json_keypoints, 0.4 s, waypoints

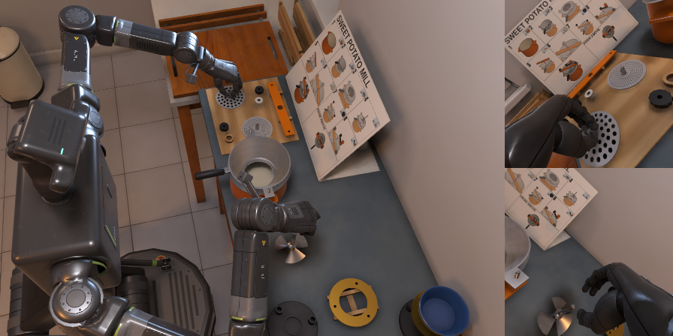R 510 -89 160, 8 1 -100, 98 19 8, 29, tips 15 24 124, 24 67 125, 6 70 125, -10 40 66, -22 39 60. L 438 464 28, 9 -2 -100, -97 22 -9, 4, tips 15 -37 124, 24 -55 126, 6 -56 125, -10 -40 65, -21 -39 59. Base. Camera 306 -509 1182, 11 50 -86, 98 -20 1
{"right": {"points": [499.8, -90.7, 279.6, 485.7, -93.6, 158.0, 533.8, -84.4, 162.1], "thumb": [14.9, 24.5, 124.2], "index": [24.0, 67.3, 125.3], "middle": [5.9, 69.8, 125.2], "ring": [-10.1, 39.9, 65.9], "little": [-21.6, 39.3, 59.8]}, "left": {"points": [427.4, 466.2, 147.1, 426.8, 466.1, 26.5, 450.0, 461.0, 28.8], "thumb": [15.0, -36.5, 124.4], "index": [24.4, -55.2, 125.8], "middle": [6.1, -55.7, 125.0], "ring": [-9.6, -40.4, 65.1], "little": [-21.4, -39.1, 58.5]}, "base": [0.0, 0.0, 0.000]}

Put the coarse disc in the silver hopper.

{"right": {"points": [499.7, -90.8, 279.7, 488.4, -93.1, 158.4, 530.8, -84.9, 162.0], "thumb": [15.1, 29.6, 124.0], "index": [23.8, 64.3, 125.1], "middle": [5.9, 66.3, 125.0], "ring": [-10.1, 40.9, 65.9], "little": [-21.4, 39.3, 58.3]}, "left": {"points": [427.6, 466.3, 155.8, 428.9, 465.8, 35.4, 448.3, 461.5, 37.3], "thumb": [15.9, -45.5, 121.4], "index": [22.4, -50.3, 123.8], "middle": [6.1, -51.9, 123.1], "ring": [-9.6, -40.3, 60.9], "little": [-19.9, -39.1, 55.3]}, "base": [0.0, 0.3, 0.000]}
